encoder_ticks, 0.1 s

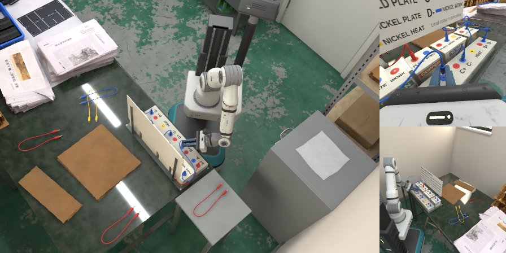R joints -15 27 134 -71 71 161, 429 -107 96, 6 -91 -41, -100 -6 0, 11. Torso joints 369. Base. Camera 1343 -179 1888, -50 4 -87, -9 99 10
1876,2357,3576,1238,2850,3880,11,369,0,0,2048

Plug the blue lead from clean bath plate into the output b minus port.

1877,2362,3576,1237,2848,3884,0,369,0,0,2048
